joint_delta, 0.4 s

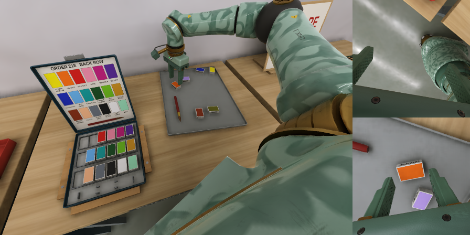R joints 113 52 -113 81 -108 93 -91, 566 -372 51, -1 0 -100, 100 0 -1, 53. L joints 29 132 -17 131 148 -81 44, 324 403 193, 0 0 -100, 0 -100 0, 110. Torso joints 249. Base. Head -39 53. Camera 162 -47 435, 47 -38 -80, -63 -78 0

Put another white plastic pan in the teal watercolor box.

R476498503497499477516500 B500500500 E501500
